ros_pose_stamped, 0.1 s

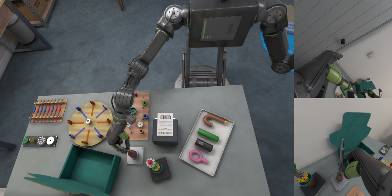R 690 -389 175, 41 30 -86, 63 -78 3, 0, tips 15 37 124, 24 54 126, 6 45 63, -10 43 56, -22 42 51. L 381 365 286, 48 -87 8, -88 -47 12, 96, tips 15 12 123, 21 -106 124, 4 -106 125, -13 -107 122, -28 -104 102. Base. Camera 798 -166 878, -43 -20 -88, -12 98 -17
right_pose: {position: {x: 0.6897, y: -0.3891, z: 0.1751}, orientation: {x: -0.909, y: -0.323, z: -0.252, w: 0.076}}
right_gripper: {position: 0.0000}
right_thumb: {thumb_x: 0.0147, thumb_y: 0.0373, thumb_z: 0.1239}
right_index: {index_x: 0.0237, index_y: 0.0540, index_z: 0.1263}
right_middle: {middle_x: 0.0062, middle_y: 0.0449, middle_z: 0.0628}
right_ring: {ring_x: -0.0100, ring_y: 0.0427, ring_z: 0.0563}
right_little: {little_x: -0.0219, little_y: 0.0417, little_z: 0.0513}
left_pose: {position: {x: 0.3809, y: 0.3652, z: 0.2860}, orientation: {x: 0.604, y: -0.311, z: 0.609, w: 0.411}}
left_gripper: {position: 0.0960}
left_thumb: {thumb_x: 0.0150, thumb_y: 0.0120, thumb_z: 0.1231}
left_index: {index_x: 0.0211, index_y: -0.1056, index_z: 0.1242}
left_middle: {middle_x: 0.0040, middle_y: -0.1062, middle_z: 0.1253}
left_ring: {ring_x: -0.0126, ring_y: -0.1069, ring_z: 0.1215}
left_little: {little_x: -0.0282, little_y: -0.1044, little_z: 0.1022}
base: {forward: 0.0000, left: 0.0000, turn_left: 0.000}

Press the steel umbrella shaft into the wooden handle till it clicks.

right_pose: {position: {x: 0.6889, y: -0.3883, z: 0.1768}, orientation: {x: -0.909, y: -0.324, z: -0.252, w: 0.075}}
right_thumb: {thumb_x: 0.0174, thumb_y: 0.0536, thumb_z: 0.1182}
right_index: {index_x: 0.0194, index_y: 0.0360, index_z: 0.1181}
right_middle: {middle_x: 0.0062, middle_y: 0.0449, middle_z: 0.0627}
right_ring: {ring_x: -0.0101, ring_y: 0.0429, ring_z: 0.0562}
right_little: {little_x: -0.0215, little_y: 0.0417, little_z: 0.0512}
left_pose: {position: {x: 0.3802, y: 0.3655, z: 0.2862}, orientation: {x: 0.603, y: -0.311, z: 0.609, w: 0.410}}
base: {forward: -0.0001, left: 0.0000, turn_left: 0.000}
